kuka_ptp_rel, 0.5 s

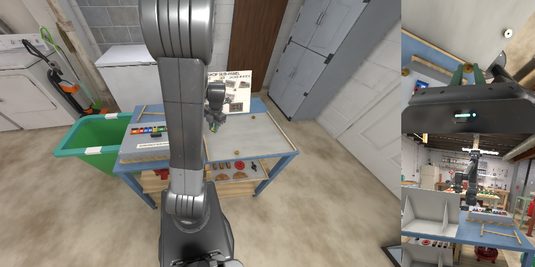R joints 17 22 105 0 53 -140, 397 -175 145, 0 0 -100, -84 -53 1, 25. Torso joints 457. Camera -91 -15 667, 66 -12 -74, -18 -98 0

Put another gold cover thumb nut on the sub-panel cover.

PTP_REL {A1 -20.60, A2 -7.23, A3 9.86, A4 -0.20, A5 -2.79, A6 -22.03}
GRIP(0.3)
